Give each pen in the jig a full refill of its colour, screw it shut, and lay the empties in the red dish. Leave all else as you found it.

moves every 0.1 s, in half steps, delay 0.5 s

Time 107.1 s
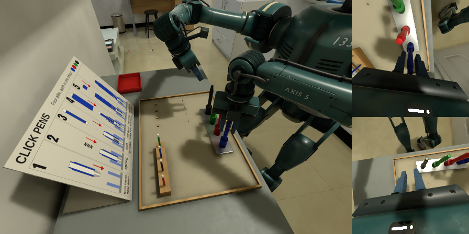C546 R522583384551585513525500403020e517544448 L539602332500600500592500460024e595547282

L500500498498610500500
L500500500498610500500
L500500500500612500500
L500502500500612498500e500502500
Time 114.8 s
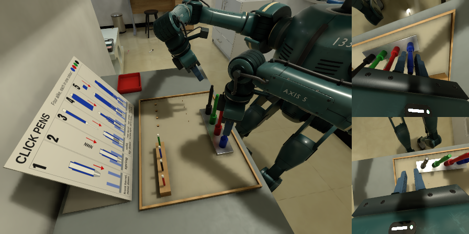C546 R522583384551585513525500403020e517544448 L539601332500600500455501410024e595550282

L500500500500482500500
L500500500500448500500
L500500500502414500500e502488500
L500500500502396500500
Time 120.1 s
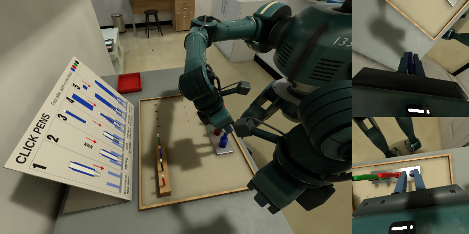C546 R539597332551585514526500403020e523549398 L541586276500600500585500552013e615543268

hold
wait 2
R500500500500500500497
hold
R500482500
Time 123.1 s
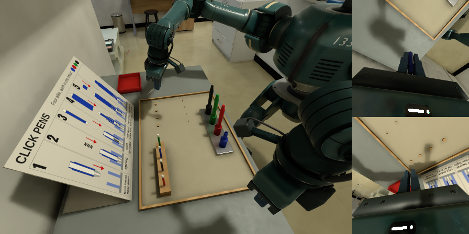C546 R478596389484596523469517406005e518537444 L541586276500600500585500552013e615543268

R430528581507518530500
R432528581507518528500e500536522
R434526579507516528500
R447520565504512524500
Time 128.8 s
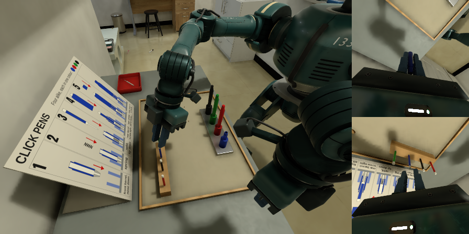C546 R486595318475594477569500427018e522545401 L541586276500600500585500552013e615543268

R494546502
R496538500
R498522500
hold
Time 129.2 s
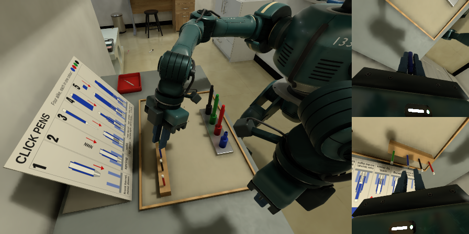C546 R486595317475594476569500428018e522545401 L541586276500600500585500552013e615543268

hold
R500500500500500500482
hold
hold
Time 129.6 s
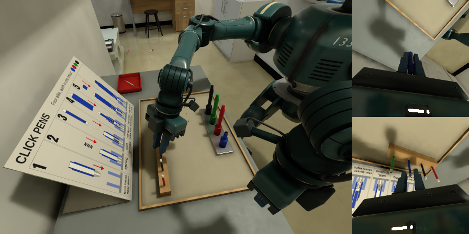C546 R485603317475594476569500428018e521549402 L541586276500600500585500552013e615543268

hold
R500494500
R500470500
R502440502
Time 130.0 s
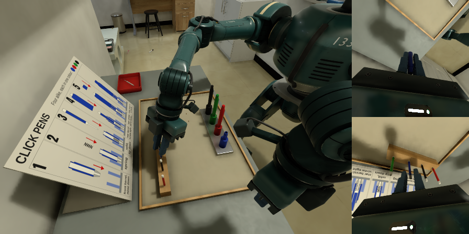C546 R485604317475594476569500428014e521550402 L541586276500600500585500552013e615543268

R514420504e506452504
R530416507
R558440515
R582468522
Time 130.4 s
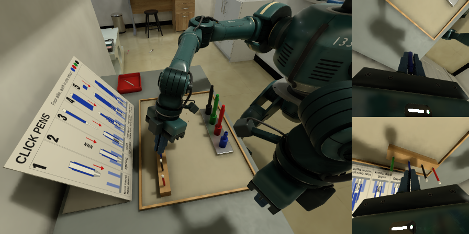C546 R485603317475594476569500428005e521549402 L541586276500600500585500552013e615543268

R595484526
R599488526502500498500
R601492526
R601492524
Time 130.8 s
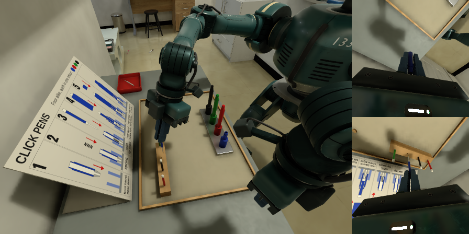C546 R488588318475594476569500428005e522541403 L541586276500600500585500552013e615543268

R601492526
R597492524
R576494520
R556496515e508482500
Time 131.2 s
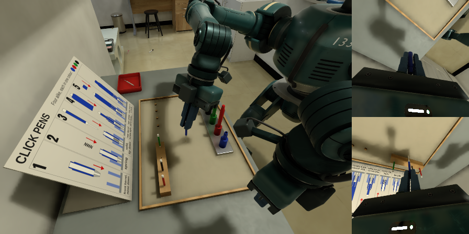C546 R508583323475594476569500428005e521535411 L541586276500600500585500552013e615543268

R532498507
R516500502
R506500500
hold
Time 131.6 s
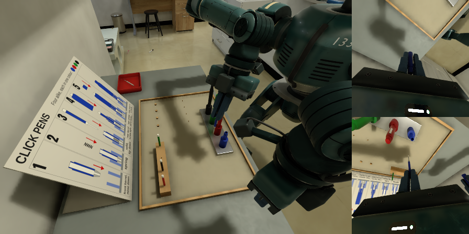C546 R529581329475594477569501428005e522530414 L541586276500600500585500552013e615543268

hold
hold
hold
R500528502
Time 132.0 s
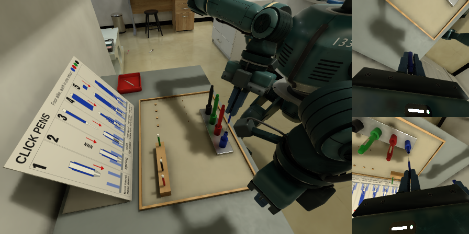C546 R537580331475594477569501428005e523527413 L541586276500600500585500552013e615543268

R502554502498500498500
R502560502
R502548502
R502528502
R500508500
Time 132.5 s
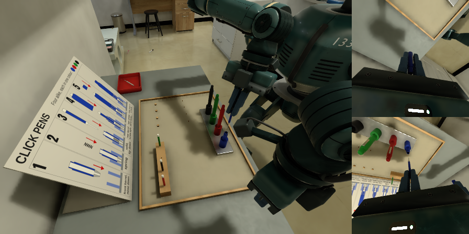C546 R537580331475594477569500428005e523527413 L541586276500600500585500552013e615543268

hold
hold
R500516500
R500530500
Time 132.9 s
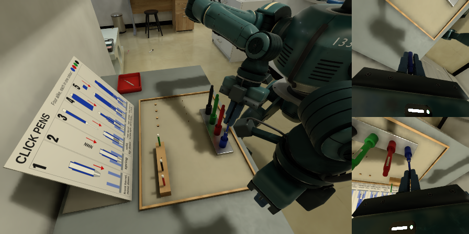C546 R538592332476594476569499428005e521533413 L541586276500600500585500552013e615543268

R500534500
R500528500
R502516500
R502506500
hold
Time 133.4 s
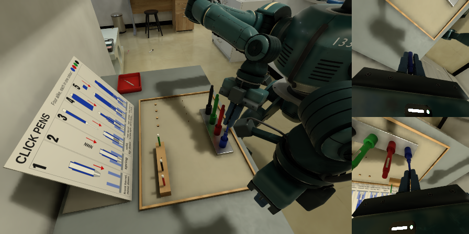C546 R538594332476594476569499428005e521534413 L541586276500600500585500552013e615543268

hold
R500500500500500500515
hold
hold
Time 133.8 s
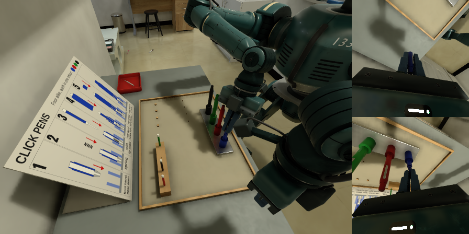C546 R538599331476594476569499428005e520537412 L541586276500600500585500552013e615543268

hold
hold
hold
R500484500
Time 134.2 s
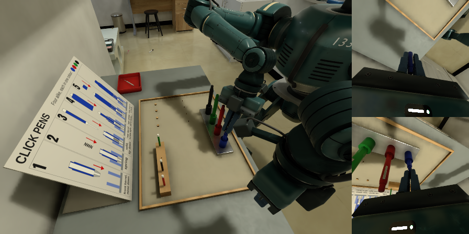C546 R538600331475594476569500428009e520537412 L541586276500600500585500552013e615543268

R500456500
R498428502
R498410504502500498500e512454514
R493422524506504492500
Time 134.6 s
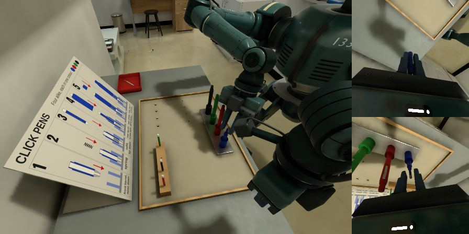C546 R538600331475594476569500428020e520537412 L541586276500600500585500552013e615543268

R485460554510512482500
R478492574513516474500 L498502518
R478504580515516472500 L497500550e494492506
R478506580517516472500 L498500578e484488512
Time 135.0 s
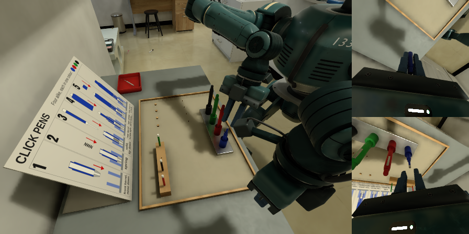C546 R538588332476594476569499428020e521533413 L541586276500600500585500552013e615543268

R480506580515516474500 L498500596
R480504580515516474500 L496502606
R480504580517516474500 L496502608
R478504578517516472500e499516554 L496502608
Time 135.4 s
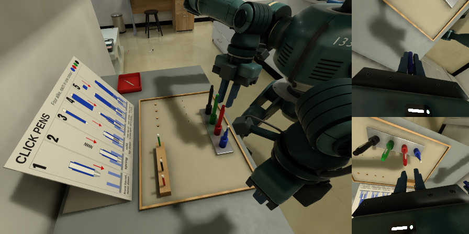C546 R534580344488598485562496422020e520529422 L541586279500600500585500552013e615543268

R478504578515516472500e503514554 L498502608
R478502578515516474500 L498502604
R480502578515516474500 L498504600
R480502578517516474500 L498508576e467492535
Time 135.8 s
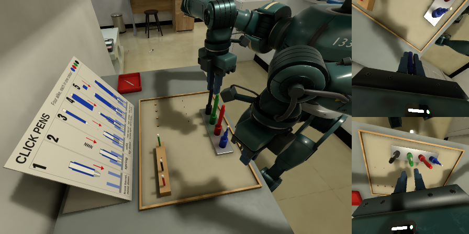C546 R530581362508600497551493414020e518534436 L540586301500600500585500552013e610541271

R480502578517516472500 L499518542
R481500568513514476500 L500518514
R483500556512512480500 L500512502
R489502538510508486500
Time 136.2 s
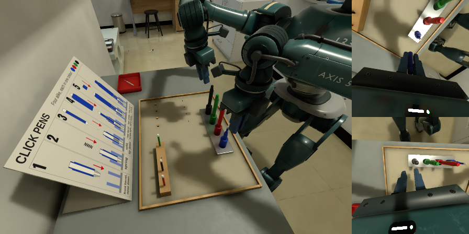C546 R525582379529596506540494408020e518538448 L540587324500600500585500552013e601539279

R496502516
hold
hold
hold
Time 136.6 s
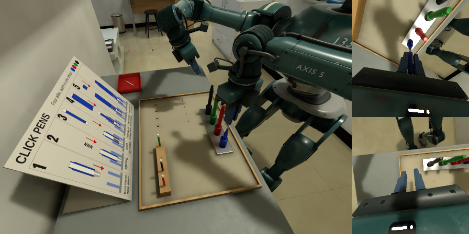C546 R520582395547587512528498404020e520543457 L539590332500600500585500552013e596539283

L498522498
L498544498
L500542500
L500526500
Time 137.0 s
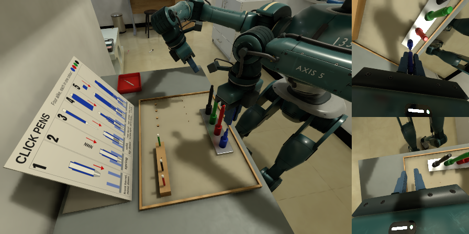C546 R520583398552585513526500403020e520544460 L539590332500600500585500552013e596539283

L500514500
L500508500
hold
hold
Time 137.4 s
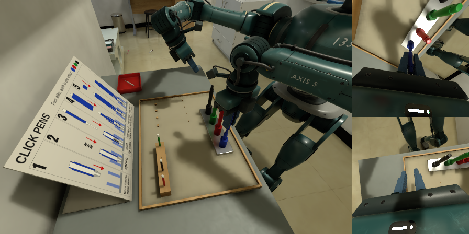C546 R519583398552585514526500403020e520544459 L539596332500600500585500552013e596542283

hold
hold
hold
L500504500
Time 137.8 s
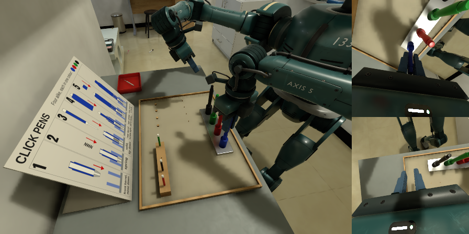C546 R519583398552585514526500403020e520544459 L539599332500600500585500552013e595544282

L502508500
L502510500
L500510500
hold
L500504500
hold
L500502500
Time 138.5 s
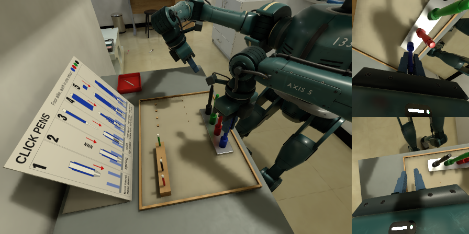C546 R519583398552585514526500403020e520544459 L539600332500600500585500552013e595544282

hold
hold
L500500500500546500500
L500500500500592500500e498506500
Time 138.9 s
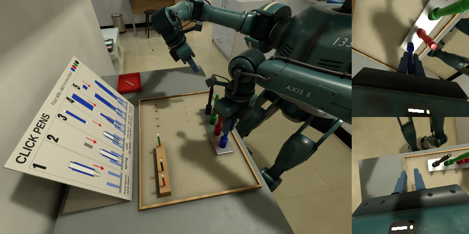C546 R520583398552585514526500403020e520544459 L539601332500600500585500552013e595545282

L500500500500608500500
L500500500498608500500
L500500500498610500500e500504500
L500500500500612500500
L500500500500612500500
R500498500 L500500500500610500500
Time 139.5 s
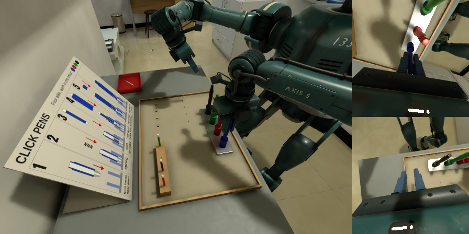C546 R519582398552585514526500403020e520544459 L539601332500600500598500520013e595546282

L500502500500610500500e498506500
L500502500498610500500
L500502500498608500500
L500500500500610498500
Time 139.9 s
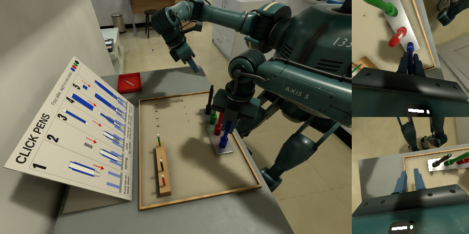C546 R520583398552585514526500403020e520544459 L539601332500600500581500442013e595548282

L500500500500610498500e500504500
L500500500500610500500
L500500500500612500500
L500500500500610500500e500502500
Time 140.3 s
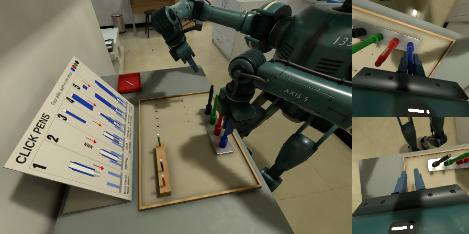C546 R520582398551585514526500403020e520544459 L539601332500600500512500401013e595550282

L500502500500610500500
L502502498500608500500
L500500498500610500500
L500500500500610500500e500500500
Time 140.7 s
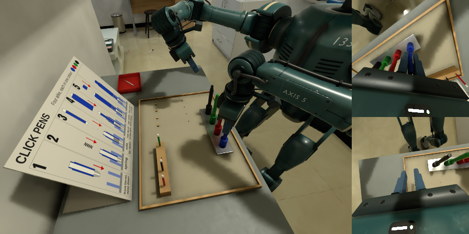C546 R520582399552585514526500403020e520544459 L539602332500600500434501425013e595551282

L500502500498610500500
L500502500498610500500
L500500500500612500500
L500500498500610500500e500500500
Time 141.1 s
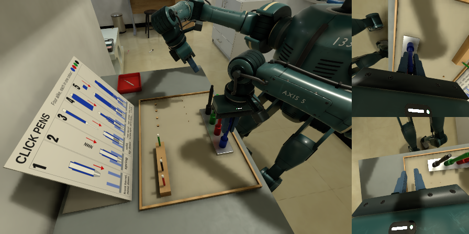C546 R519582398552585514526500403020e520544459 L539602332500600501400500498013e595553282

L500502498500610500500
L500502500500610500500
L500502500498612500500
L500500500498604500500e498498502
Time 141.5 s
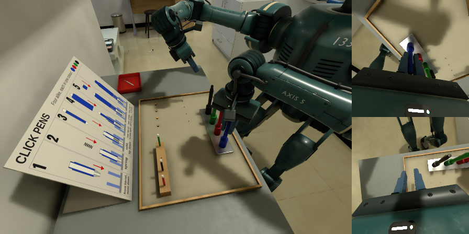C546 R520582398551585514526500403020e520544459 L539602332500600500431500572013e594553282

L500500500500564500500
L500500498500522500500
hold
hold
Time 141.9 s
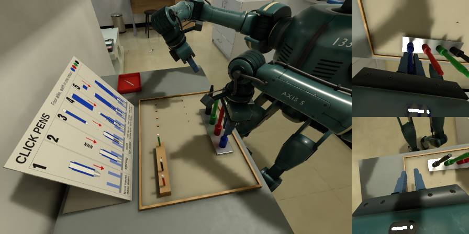C546 R520582399552585514526500403020e520544459 L539602332500600501507499600013e594554282

L500500500500454500514
L500500500500408500511
L500500500500392500500e500496500
L500500500500390500500
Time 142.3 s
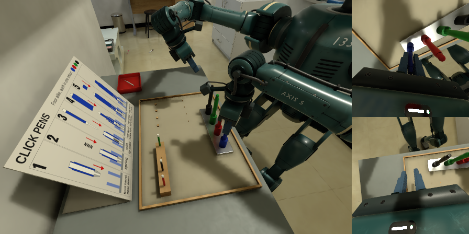C546 R520582398551585514526500403020e520544459 L539602332500600500554500584013e594554282

L500500500500390500500e498492502
L500502500500390500500
L500500500500390500500
L500500500500388500500e502492500
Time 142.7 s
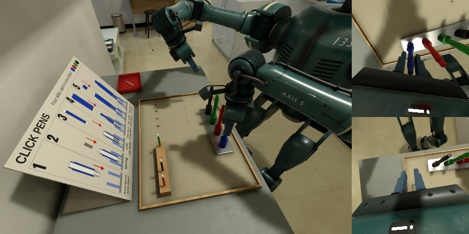C546 R520582398552585514526500403020e520544459 L539602332500600500523500597027e594555282

Re502498500 L500500500500388500500
L500498500500390500500
L500498500500392500500
L500502500500390500500
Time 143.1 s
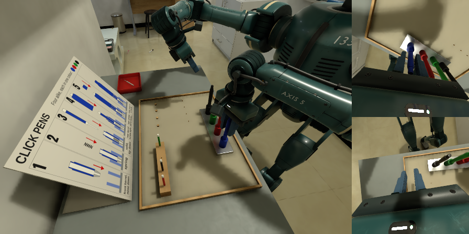C546 R519582398551585514526500403020e520544460 L539602332500600500444500583024e594553282

L500500500500390500500
L500500500500388500500e500494500
L500500500500390500500
L500500500500390500500
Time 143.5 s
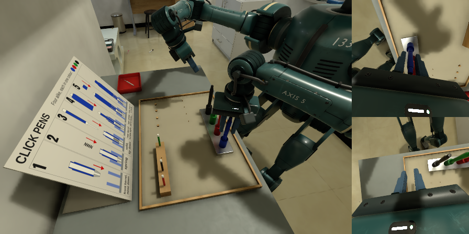C546 R519582398551585513526500403020e520543459 L539602332500600500401500514024e595552282

L500500502500390500500e502492500
L500500502500390500500
L500500500500390500500
L500500500500390500500e504488498
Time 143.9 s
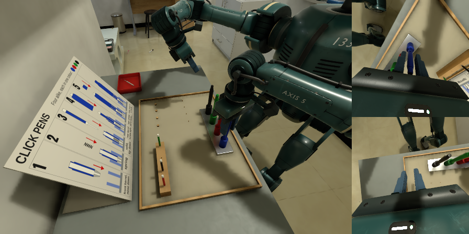C546 R520582398552585514526500403020e520543459 L539602332500600500423500436024e595552282

L500500500500390502500
L500498500500392502500
L500500500502390500500
L500500500502388500500e502492500
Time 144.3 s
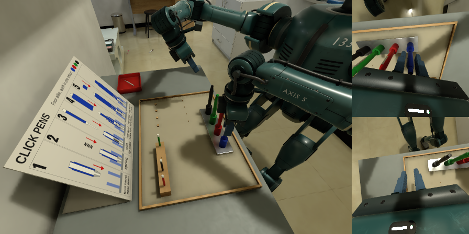C546 R520583398552585514526500403020e520543459 L539602332501600500496500400024e595550282

L500502500500390500500
L500500500500390500500
L500498500500390500500e502488500
L500500500500398500500
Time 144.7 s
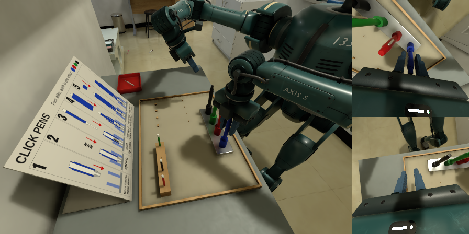C546 R520582398551585514526500403020e520543459 L539602332500600500570500429024e595548282

L500500500500436500500
hold
hold
hold
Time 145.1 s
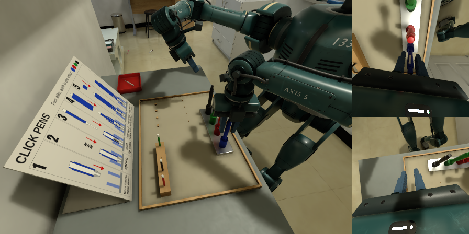C546 R520582398552585514526500403020e520543459 L539602332501600500600499505024e595547282

L500500500500506500484
L500500500500518500500
L500500500500554500500
L500502500500590500500e502502498
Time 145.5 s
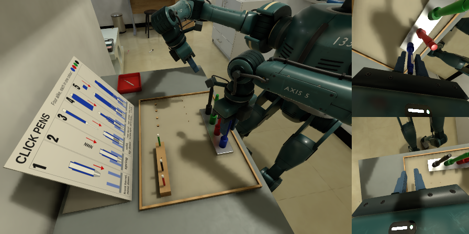C546 R520582398552585514526500403020e520543459 L539602332501600500586499552024e595546282

L500502500500606500500
L500502500500608500495
L500502500500610500500
L500502500500608500500
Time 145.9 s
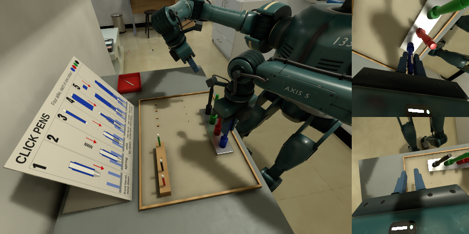C546 R520582398552585514526500403020e520543459 L539602332501600500591499542013e595546282

L500502500500608500500e500502500
L500502500500610500500
L500502500500610500500
L500502500500608500500
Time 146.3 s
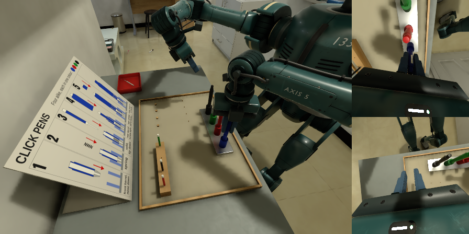C546 R520582398552585514526500403020e520543459 L539602332500600500597500475013e595547282

L500502500498610500500
L500502500498610500500e500500500
L500502500500608498500
L500502500500608498500
